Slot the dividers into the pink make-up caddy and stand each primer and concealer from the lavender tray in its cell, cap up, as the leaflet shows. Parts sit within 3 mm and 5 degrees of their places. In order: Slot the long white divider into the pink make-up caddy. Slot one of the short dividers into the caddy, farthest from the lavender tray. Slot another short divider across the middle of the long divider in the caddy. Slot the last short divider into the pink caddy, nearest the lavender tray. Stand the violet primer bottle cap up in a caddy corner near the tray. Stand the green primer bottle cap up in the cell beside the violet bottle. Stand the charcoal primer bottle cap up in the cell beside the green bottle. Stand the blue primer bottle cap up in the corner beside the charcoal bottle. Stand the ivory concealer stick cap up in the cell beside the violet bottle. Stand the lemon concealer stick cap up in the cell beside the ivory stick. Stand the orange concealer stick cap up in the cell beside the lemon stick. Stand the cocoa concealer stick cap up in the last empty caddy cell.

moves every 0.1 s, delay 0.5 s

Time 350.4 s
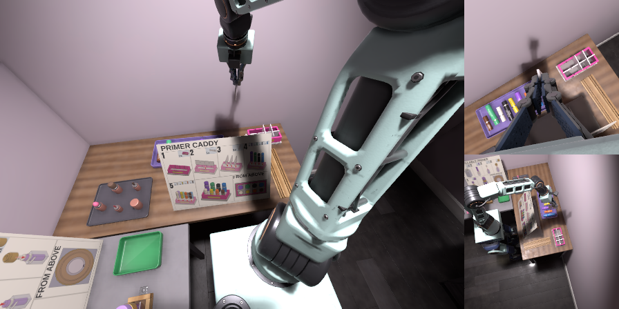C555 R509592395506590544599499488003e536504286 E490554

R522552512502494499500
R517550509502495499500
R512549507501495500500
R508542505
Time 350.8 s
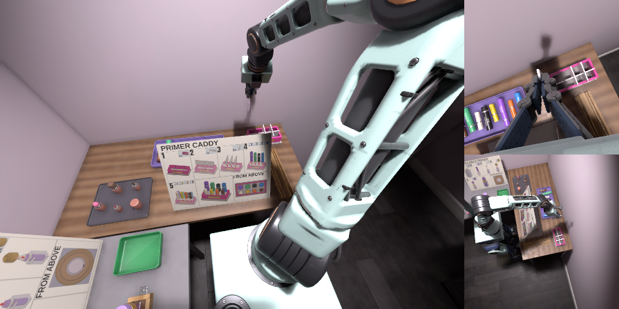C555 R523612402499589546600500502003e547509296 E490554

R505534502501498499500
R501525500
R500517500
R500509500
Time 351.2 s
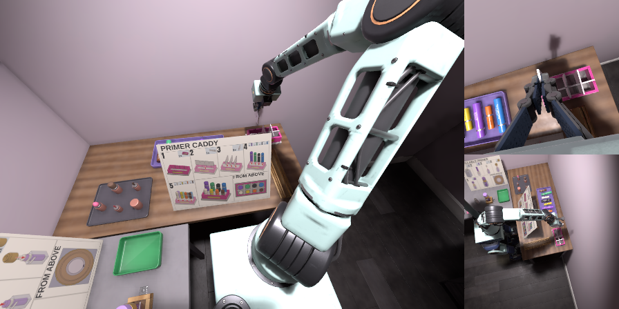C555 R533634408495588547599499512003e555518309 E490554

hold
hold
hold
R502504497498500500500
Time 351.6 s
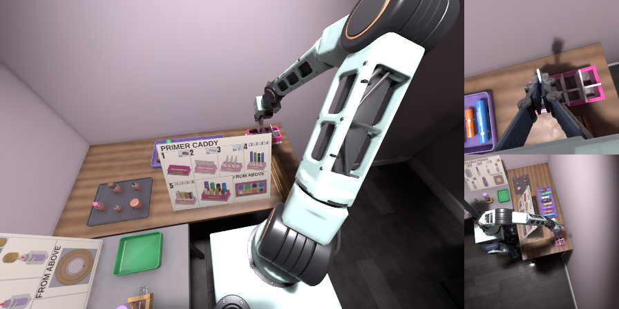C555 R535650409493588547599499516003e554524318 E490554

R503508494496500500500
R503510496495500500500
R501509499496500499500
R499508500
